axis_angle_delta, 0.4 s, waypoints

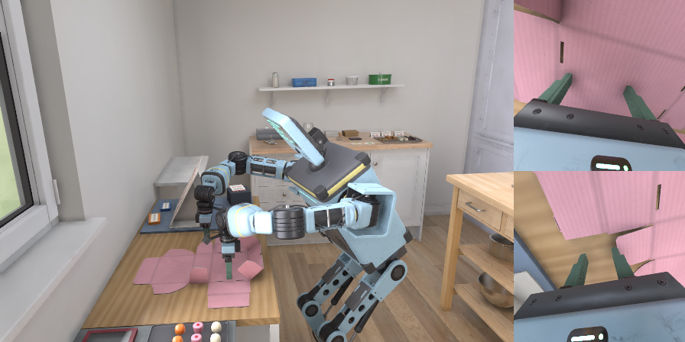R 568 -212 832, 0 -1 -100, 26 97 -1, 44. L 535 59 815, 2 0 -100, -25 -97 0, 94. Base. Camera 820 1339 1567, -29 -92 -27, -95 31 -3

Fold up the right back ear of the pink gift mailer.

right position: 1.2 3.6 2.8; rotation: 0.81 -0.58 -0.02 0.6; gripper: 4.6
left position: -0.1 0.1 -1.5; rotation: 0.96 0.14 -0.24 1.2; gripper: 9.6
base: 0.0 0.0 0.0
